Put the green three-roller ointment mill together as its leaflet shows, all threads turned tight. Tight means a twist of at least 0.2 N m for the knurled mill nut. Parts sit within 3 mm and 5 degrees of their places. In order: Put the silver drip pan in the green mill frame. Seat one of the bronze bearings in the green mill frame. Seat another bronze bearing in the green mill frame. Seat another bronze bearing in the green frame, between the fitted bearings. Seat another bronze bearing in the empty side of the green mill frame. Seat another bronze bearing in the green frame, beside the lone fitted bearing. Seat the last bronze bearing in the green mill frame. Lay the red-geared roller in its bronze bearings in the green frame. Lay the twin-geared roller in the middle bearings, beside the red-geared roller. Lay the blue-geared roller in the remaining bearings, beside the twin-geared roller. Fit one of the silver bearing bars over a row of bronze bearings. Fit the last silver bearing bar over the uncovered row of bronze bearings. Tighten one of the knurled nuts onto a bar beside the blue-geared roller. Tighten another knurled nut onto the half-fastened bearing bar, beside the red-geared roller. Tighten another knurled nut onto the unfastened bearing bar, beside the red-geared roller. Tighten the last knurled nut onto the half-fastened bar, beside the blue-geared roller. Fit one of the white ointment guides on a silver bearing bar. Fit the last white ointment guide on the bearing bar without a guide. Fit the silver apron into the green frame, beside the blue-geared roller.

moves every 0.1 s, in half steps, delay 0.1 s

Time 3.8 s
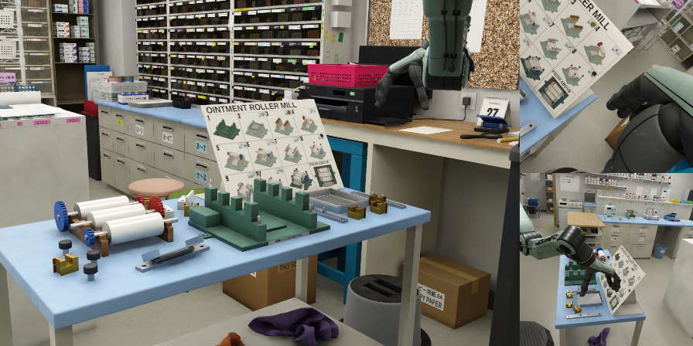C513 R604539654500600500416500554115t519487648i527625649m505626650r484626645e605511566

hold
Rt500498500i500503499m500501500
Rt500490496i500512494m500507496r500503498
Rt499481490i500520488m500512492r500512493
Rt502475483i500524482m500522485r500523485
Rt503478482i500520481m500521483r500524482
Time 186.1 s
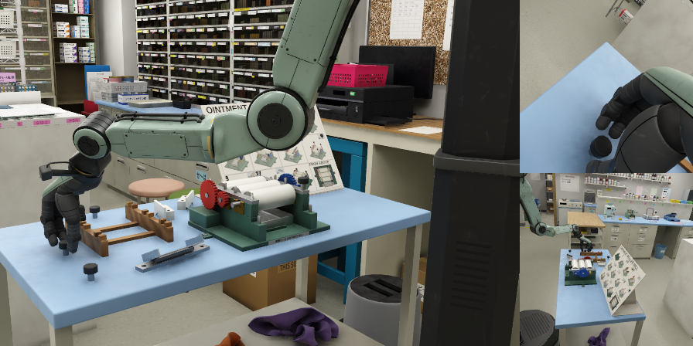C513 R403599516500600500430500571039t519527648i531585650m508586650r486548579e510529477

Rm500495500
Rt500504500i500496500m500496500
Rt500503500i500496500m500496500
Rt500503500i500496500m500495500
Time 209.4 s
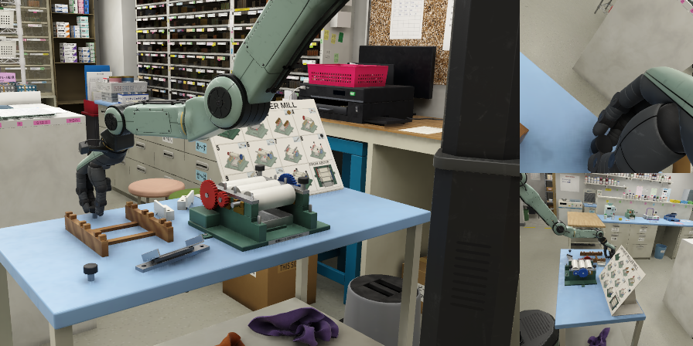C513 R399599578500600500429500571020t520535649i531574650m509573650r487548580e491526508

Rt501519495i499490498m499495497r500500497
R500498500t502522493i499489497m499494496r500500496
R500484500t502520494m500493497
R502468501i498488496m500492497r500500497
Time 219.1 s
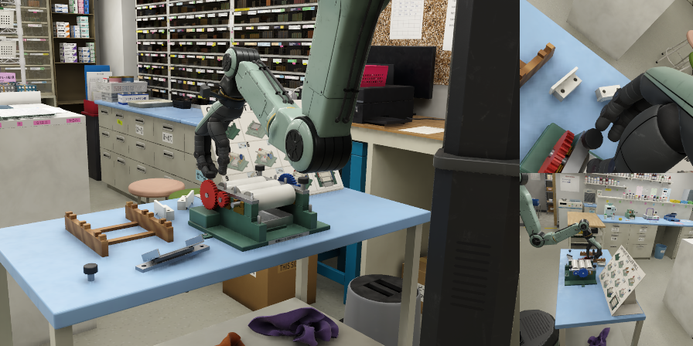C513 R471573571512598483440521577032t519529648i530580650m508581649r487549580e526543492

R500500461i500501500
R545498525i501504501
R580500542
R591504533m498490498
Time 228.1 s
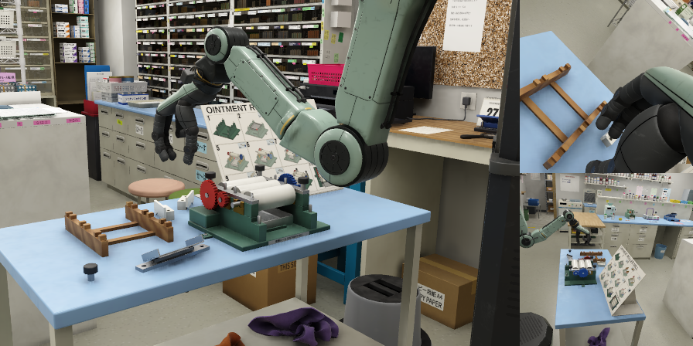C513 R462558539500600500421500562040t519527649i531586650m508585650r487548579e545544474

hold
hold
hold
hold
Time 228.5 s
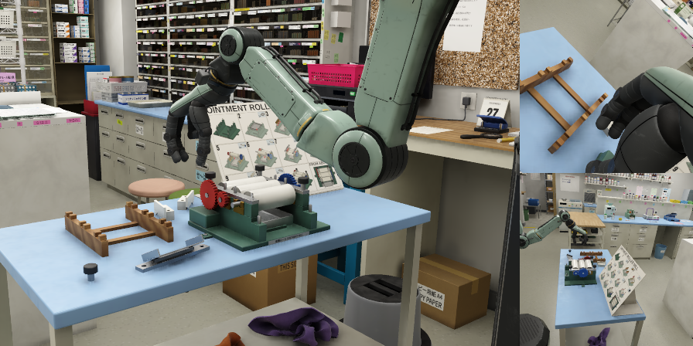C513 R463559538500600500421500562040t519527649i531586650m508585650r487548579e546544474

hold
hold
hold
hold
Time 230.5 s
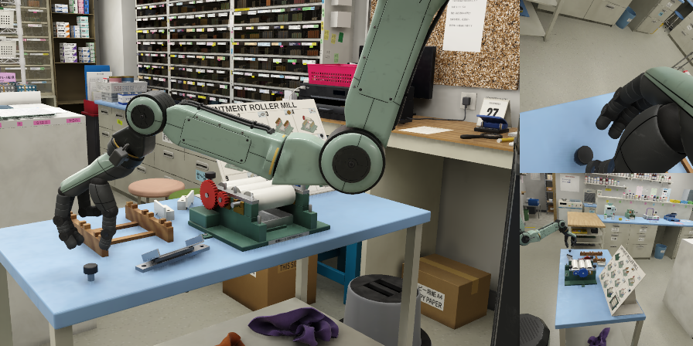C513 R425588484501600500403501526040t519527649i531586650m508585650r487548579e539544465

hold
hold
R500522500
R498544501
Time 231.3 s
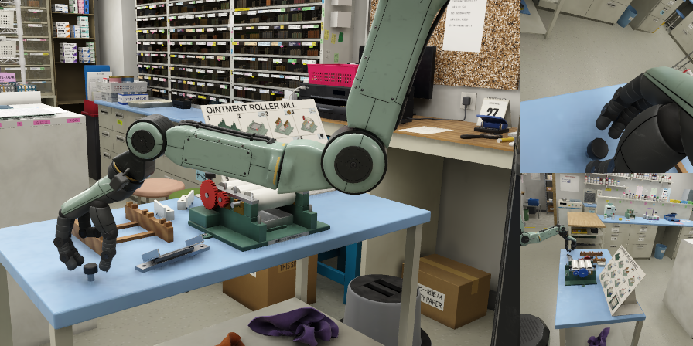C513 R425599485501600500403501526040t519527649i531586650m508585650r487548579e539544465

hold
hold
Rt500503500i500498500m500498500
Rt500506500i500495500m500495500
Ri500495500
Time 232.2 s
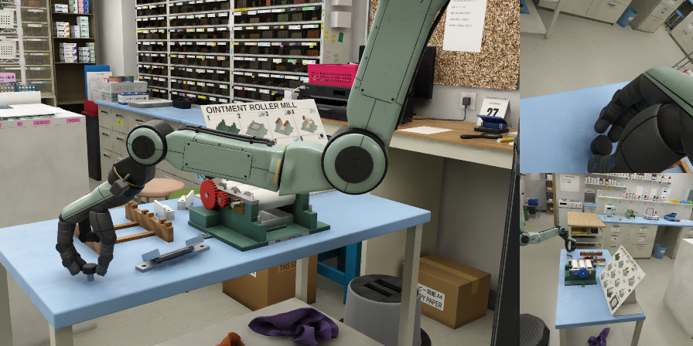C513 R425599485500600500403500526024t519535649i531578650m508578650r487548579e539544465

Rt500505500i500494500m500495500
Rt500501500i500499500m500495500
Rt501506498i499497499m500498499
Rt502516495i499493497m500495497r500500498
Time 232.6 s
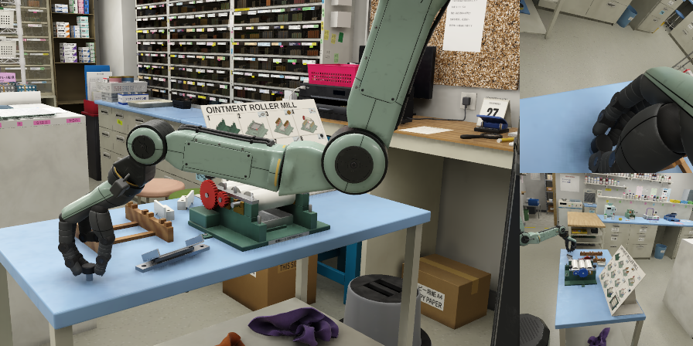C513 R425599485500600500403500526019t519536650i531575651m508573650r487548579e539544465

Rt503525491i498488496m499491495r500500496
R502496501t502520494i499490497m499492497
R502482501t502518494i498490497r500500496
R507468506t502517495r500500497
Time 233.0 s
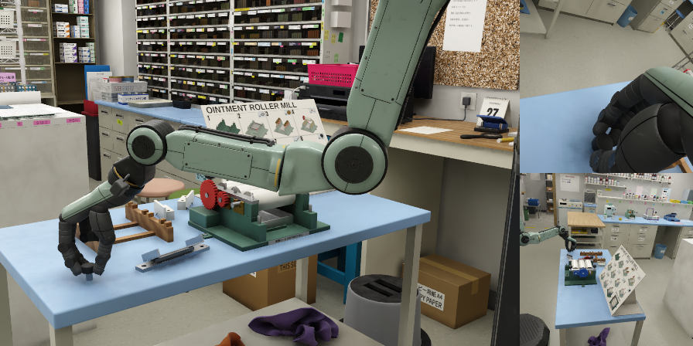C513 R425598485500600500403500526016t519539648i531575650m508573649r487548576e540544465

R534462526500498500500r500500497
R564462548500496500500r500501497
R584462564498494499500t502520493i498488496m500492496r500501497
R597462572498492499500t503523493i498487496m500491496r500501497
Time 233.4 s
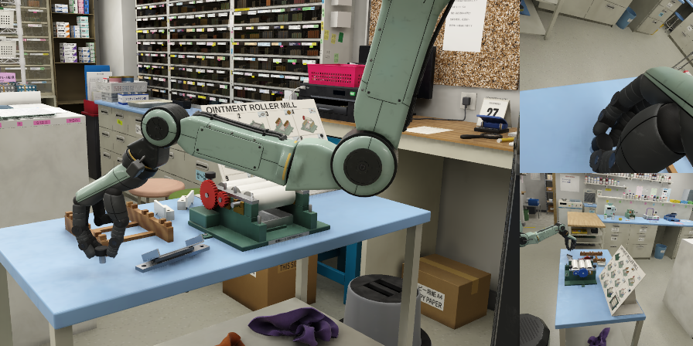C513 R435590492500600500403500524016t519539648i531575650m507573650r487549572e548545465

R600462575500490500500t503525491i498486495m500489495r500501497
R600462575501488498500
R598462574501488498500r500501498
R596462574501488498500r500502499
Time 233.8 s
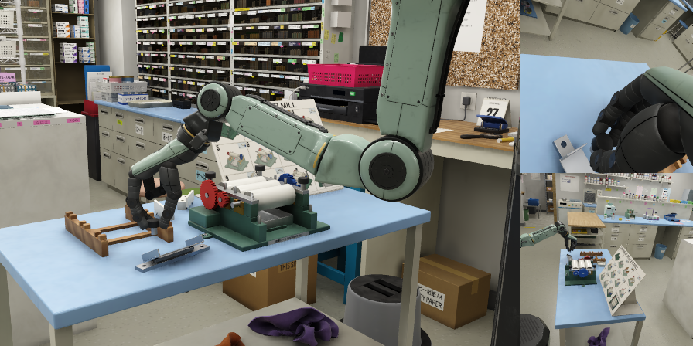C513 R457581509499600500401499516015t519539648i531574650m508573649r486550569e558546463

R594462573501490498500
R594462573501490498500
R595462571499490496500
R593460571499492496500
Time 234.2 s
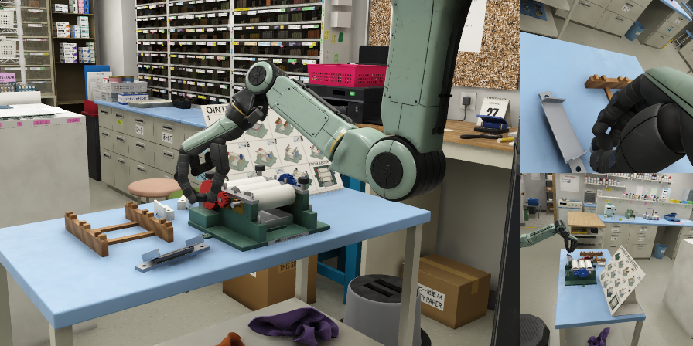C513 R475574523498600500400498509015t519539648i531574650m508573649r486552568e559546464

R588466567501494498500
R579474561501494498500
R551494541
R522520518
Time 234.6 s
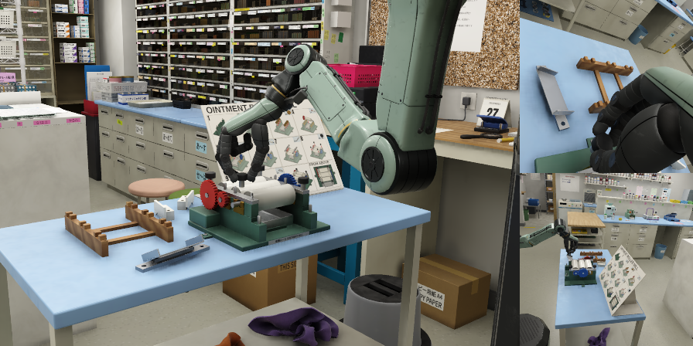C513 R496566539499600500400499503015t519539648i531574650m508573649r486552568e557546471

R505524505
hold
hold
R500500500
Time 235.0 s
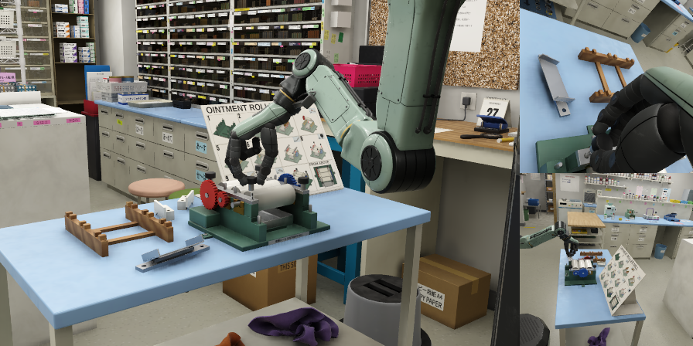C513 R497570540500600500400500503015t519539648i531574650m508573649r486552568e558546471

hold
R502502501
R502502501
R502506501
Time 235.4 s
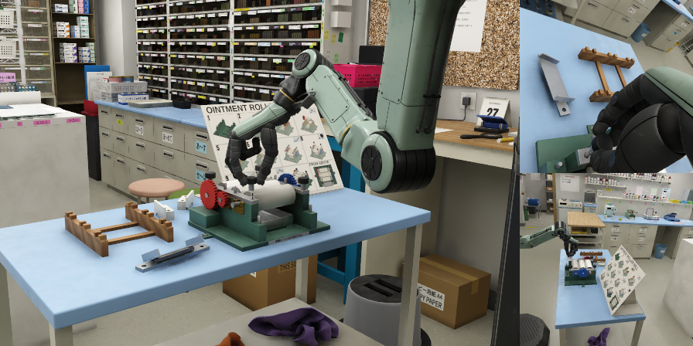C513 R498570540500600500400500503015t519539648i531574650m508573649r486552568e558546471

R502510501
R500512500
R500512500
R500512500
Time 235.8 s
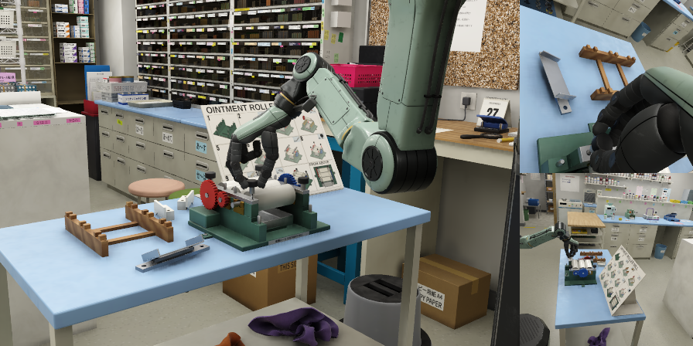C513 R498572540500600500400500503015t519539648i531574650m508573649r486552568e558546470

R500510500
R500506500500512500500
R501504498500526500500
R501502498502542501500
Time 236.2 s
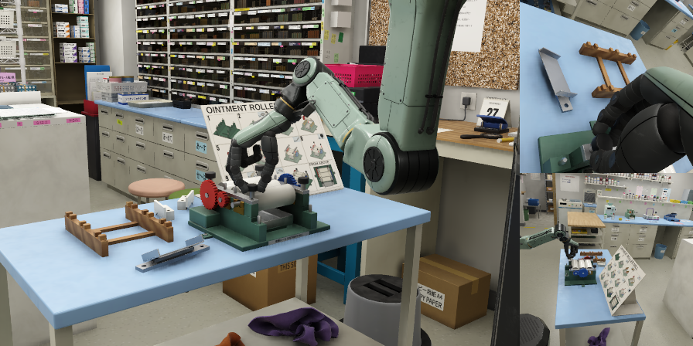C513 R498574540500600499400500510015t519539648i532574650m508573649r486552568e559546467

R500502500501556498500
R498502499501562498500
R498502499502564501500
R500502500502562501500
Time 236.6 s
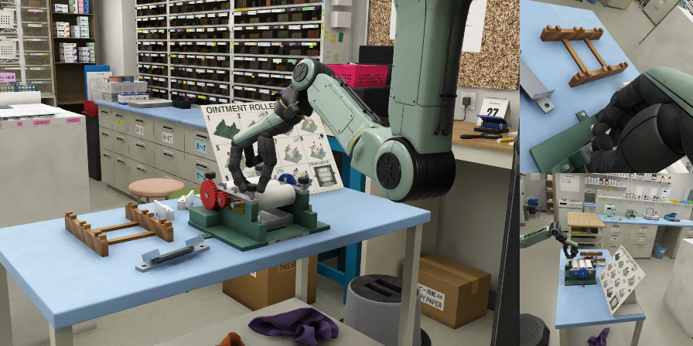C513 R498574540500600500413500550015t518539648i531573650m508573649r486552568e564546456

R500502500500560500500
R500502500500544500500
R500502500502520501500
Rt505525492
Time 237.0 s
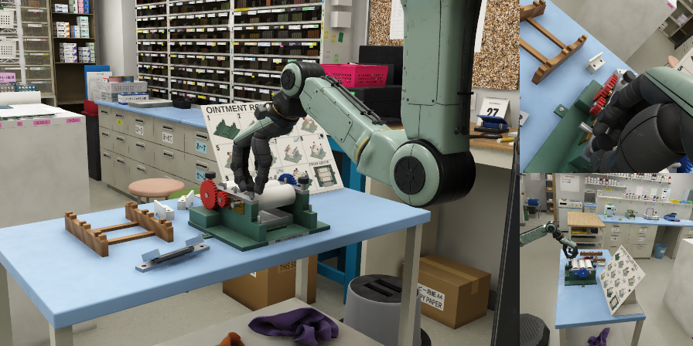C513 R498574539500600500438500578015t518539648i531573650m508573649r486552568e567546453

hold
Rt505524492m500490496
R500502500499500498500t502512497i498494498m500495498
R500500500497500497500t499500500i500501500m499500500
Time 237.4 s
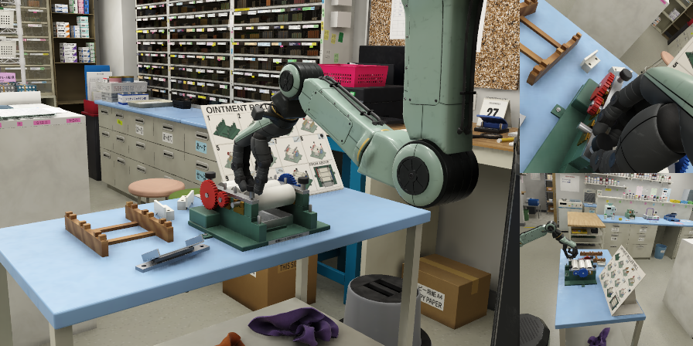C513 R498574540500600500438500579015t519539649i532574650m508573649r486552568e567546453

R498500499491500494500t500499500m500501500
R500498500488500491500
R505496497484500490500t500499500i500500499m500501500
R513494491483500487500t500499500i500501500
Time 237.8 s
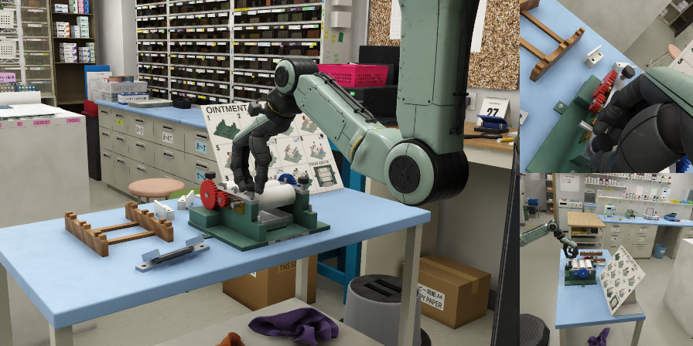C513 R498573539505600494439508579019t518537649i532576650m508576650r486552568e563546458

R538496490485500488500t500494499i499503499m500503499r500499501
R572498495490500491500t501493500i498503499m500505499r500498505
R541502511493500494500r500497508
R462506527i495485498m500503500r500497508
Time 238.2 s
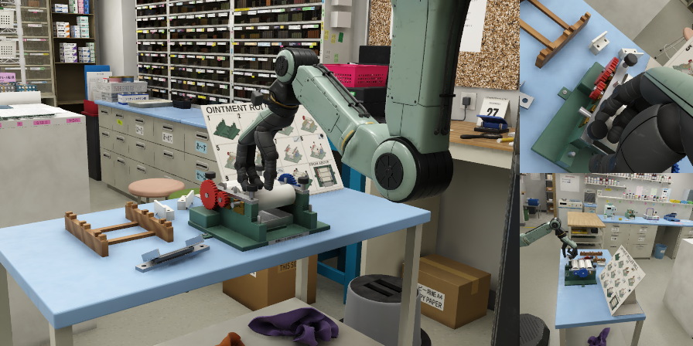C513 R505572539511598486439518578036t518533648i534597651m508580649r487551569e562546460

R420502497i498488498r500499506
R431502434r500500504
R478500436i501499500
R529498500i501502501m500499500r500500502
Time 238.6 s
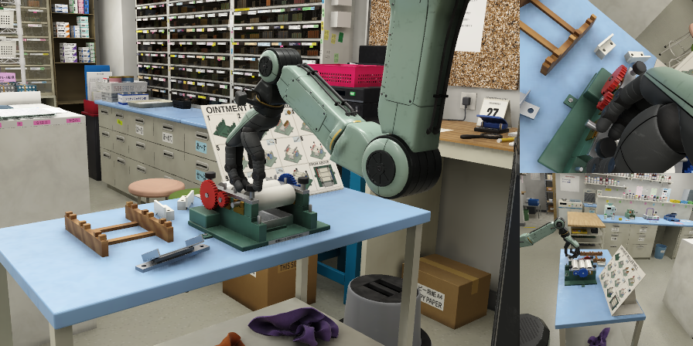C513 R494573533513598483440521577033t519530649i530580649m508583650r487549578e560546462

R567498537
R596502534m498493499
R552506529m499487498
R469510531i496483499m500496499
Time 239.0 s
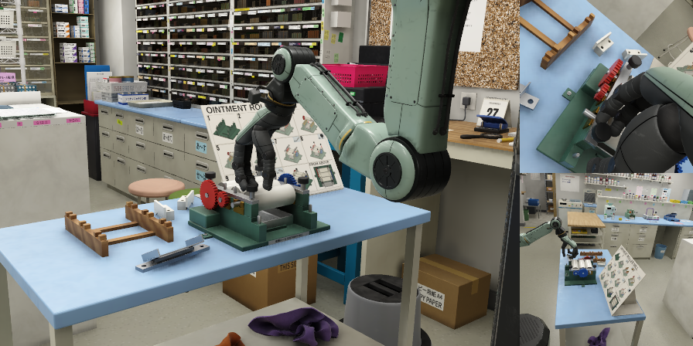C513 R506572539512598484439520577041t519530649i533596651m508583650r487549580e561546461

R423502494i498487499m500499500
R433500432m500502500
R479500440i501500500
R530500504i501503500
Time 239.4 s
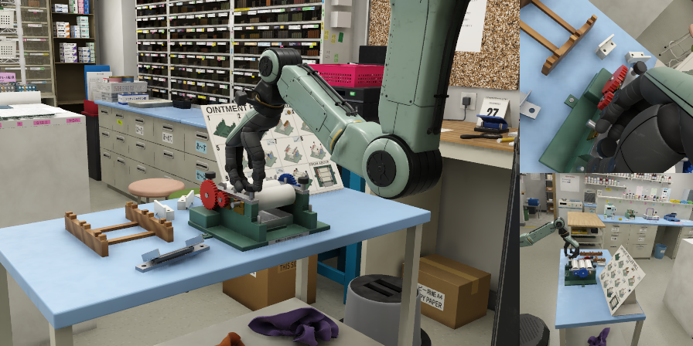C513 R494573533513598484440521577032t519530649i530579650m508583650r487549580e560546462

R567498537
R595502532m498493499
R551506526m498487498
R469510531i495483499m500496499
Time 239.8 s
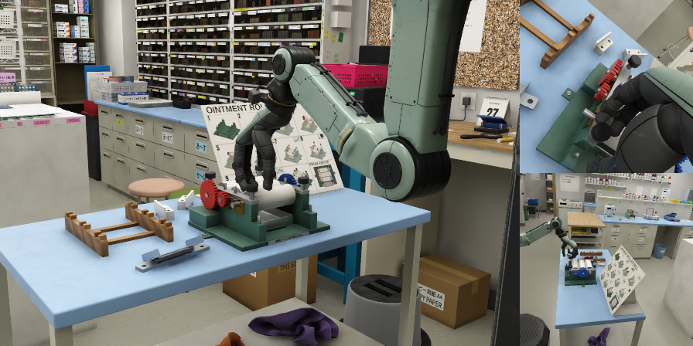C513 R506572539512598484439519577041t519530649i533597651m508584650r487549580e561546461

R422502496i498485498
R433500432i499493499m500502500
R479500440i501500500
R530500504i501503501
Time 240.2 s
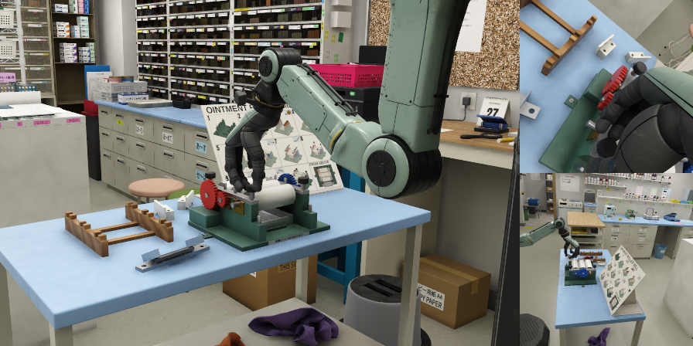C513 R494573533513598484440521577032t519530649i530578649m508583650r487549580e560546462

R568498539i501504501m500499500
R597502532i500502500m499493499
R551506526m499488498
R466510532i495482498m500496499
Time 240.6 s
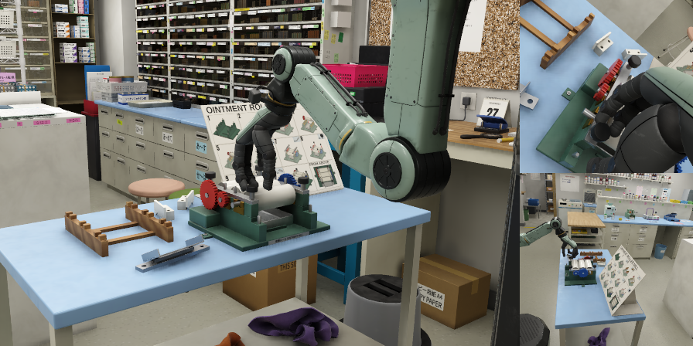C513 R506572539511598484439519577041t519530649i533597651m508583650r487549580e561546461

R422504496i498485498m500499500
R435500433i499493499m500501500
R481500441i501500500
R530500504i501503501
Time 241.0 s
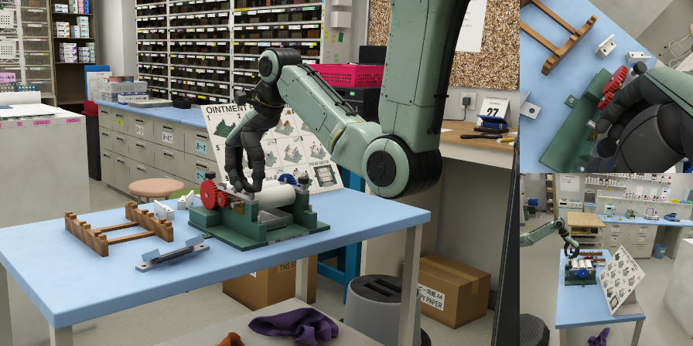C513 R494573533513598484440521577032t519530649i530578649m508583650r487549580e560546462

R566498539i501504501
R595502532
R553506527m498488498
R468510533i495483498m500496499
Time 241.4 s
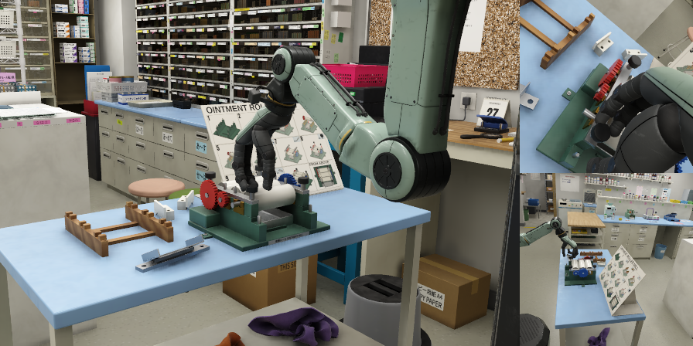C513 R506572539512598484439519577041t519530649i534598651m508583650r487549580e561546461

R424504496i497484498m500499500
R435500433i499493499m500501500
R479500440i501500500
R530500504i501503501
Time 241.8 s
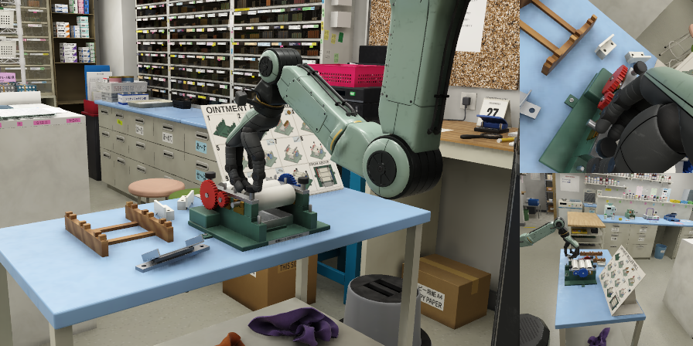C513 R494573533513598484440521577032t519530649i530579649m508584650r487549580e560546462

R566498539
R594502534i500502500
R553506527m499487497
R470510533i495483498m500496499
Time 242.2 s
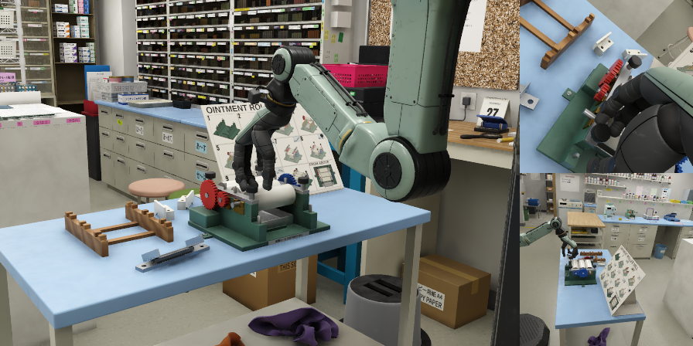C513 R505572539512598484439519577041t519530649i533597651m508583650r487549580e561546461

R424502496i498485498m501500500
R433500432m500502501
R479502440i501500500
R529500506i501503501
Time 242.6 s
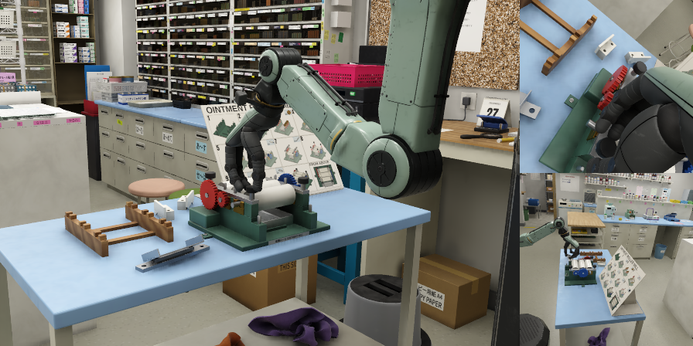C513 R494573533513598484440521577032t519530649i530579649m508583650r487549580e560546462

R568498539
R596502534m498493498
R551506526m499487497
R468510533i495482498m500496499
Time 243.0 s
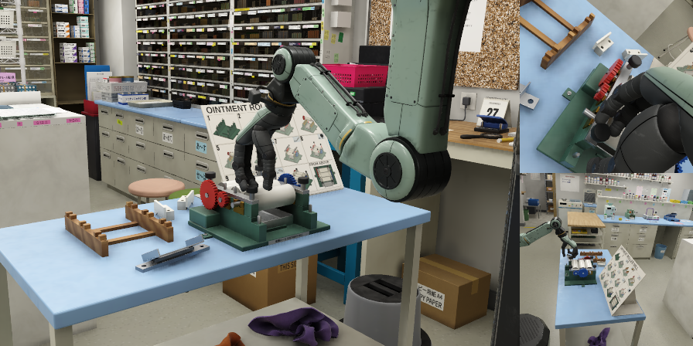C513 R506572539511598484439519577041t519530649i534598652m508583650r487549580e561546461

R424502498i497484497m500500501
R432500436m500502501
R476502442i500501500m500501500
R528500505
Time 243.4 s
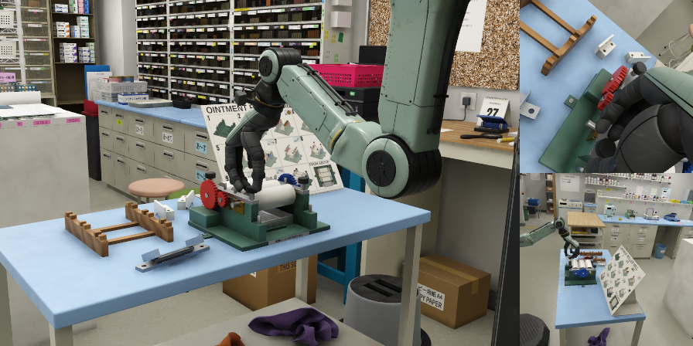C513 R493573533513598484440521577031t519530649i530578649m508583650r487549580e560546462

R568498541i501504501
R594500536
R550504528m498489498
R474506536i495484499
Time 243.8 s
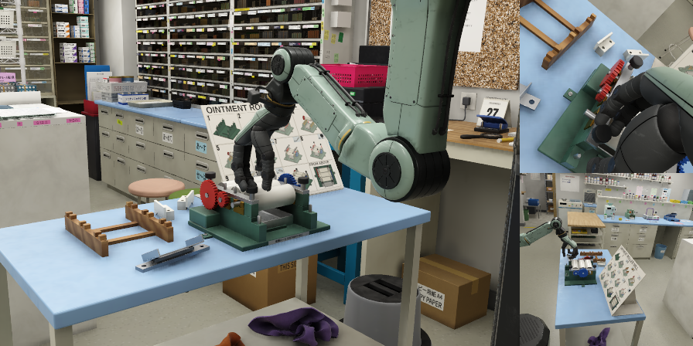C513 R505572539512598484439520577042t519530649i535598651m508584650r487549580e561546462

R430502498i497484498m500499500
R435500435i499494499m500501500
R477500440i499500500
R528500503i500503501
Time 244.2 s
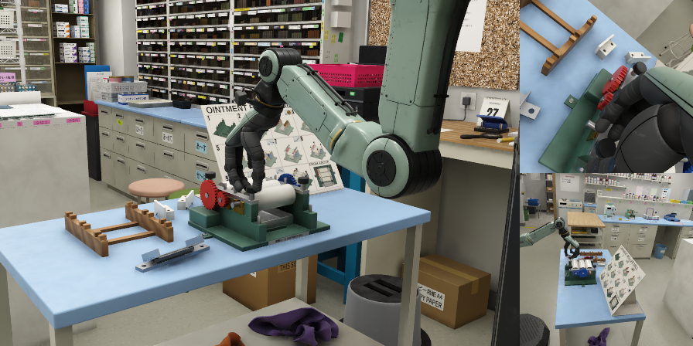C513 R493573533513598484440521577032t519530649i530580649m508583650r487549580e560546462

R568498539
R595502538
R568506531m499489498
R518506542i495485498m500494499
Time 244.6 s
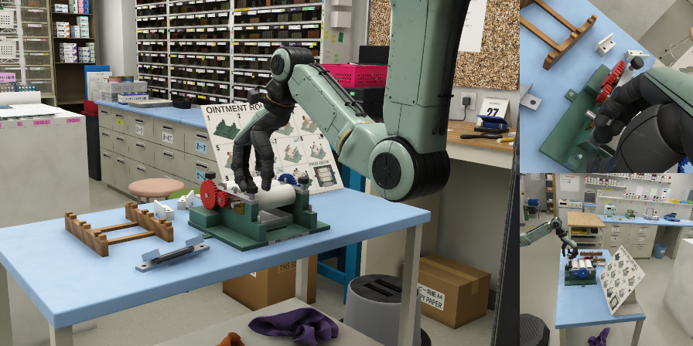C513 R505572539512598484438519576042t519530649i535599652m508584650r487549580e561546461

R468504527501484498500i497484498m500499500
R445504498504458501500i499495499m500501500
R454506486503460503500i500501500
R482502491501482502500
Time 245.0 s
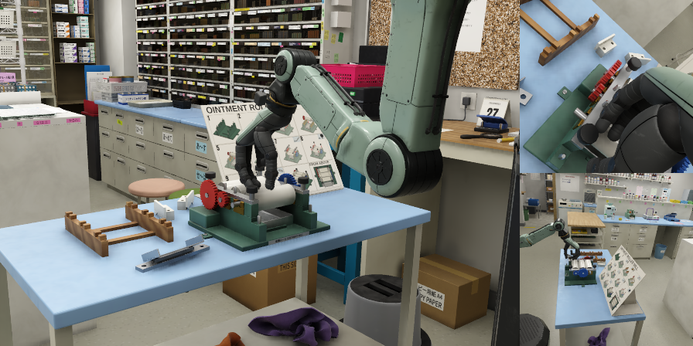C513 R499573542514598487426519564032t519530649i530580650m508582650r487549580e558546467

hold
hold
hold
hold
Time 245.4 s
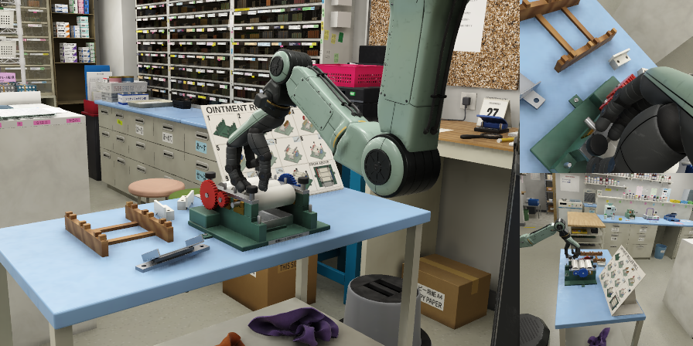C513 R498573541514598488423518561033t519530649i531582650m508583650r487549580e558546467

hold
R499500502
hold
R500500500
